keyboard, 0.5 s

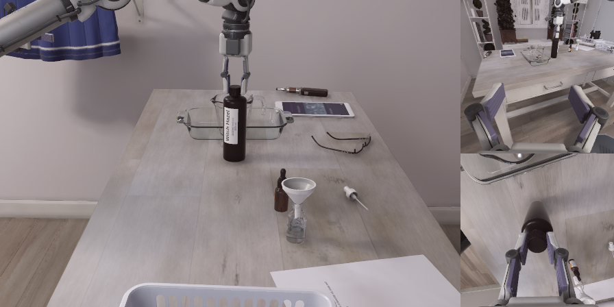R 17 381 1317, 0 100 -1, 98 0 -19, 29. L -592 364 1746, 92 7 -39, -39 2 -92, 96. Camera 1452, 0 39 92, 100 -1 0

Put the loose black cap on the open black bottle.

R> f5 w1 e26 x29 L> a2 s1
